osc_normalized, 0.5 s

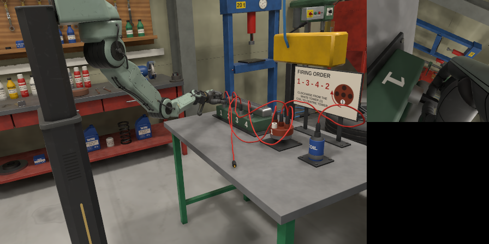R 859 357 112, 89 -38 -27, 40 92 2, 2, tips 22 41 127, 25 70 130, 8 54 75, -14 52 67. Base. Camera -153 -1023 575, 43 85 -32, 88 -47 -8

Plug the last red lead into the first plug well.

[0.003, -0.001, 0.003, 0.001, 0.002, -0.056, 1.00, 0.000, 0.000, 0.000, 0.000, 0.000, 0.000, 0.000, 0.000, 0.000, 0.000, 0.000, 0.000, 0.000, 0.000, 0.000]
